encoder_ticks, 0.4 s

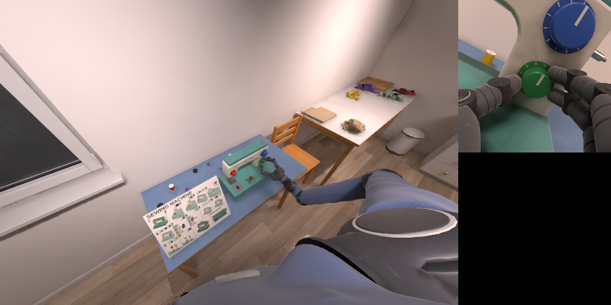R joints 31 58 -96 72 63 6 142, 762 -548 865, 97 26 1, 23 -87 44, 32, tips 0 -28 176, 15 25 178, -15 28 178. Torso joints 928. Base. Head -20 45. Camera 130 -38 1746, 66 -24 -71, -34 -94 0
2397,2711,958,2870,2765,2120,3667,32,0,-28,176,15,25,178,-15,28,178,928,0,0,2048,1820,2559

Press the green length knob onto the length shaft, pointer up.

2371,2738,943,2899,2807,2122,3658,52,0,-38,176,15,37,178,-15,37,178,927,0,0,2048,1821,2559
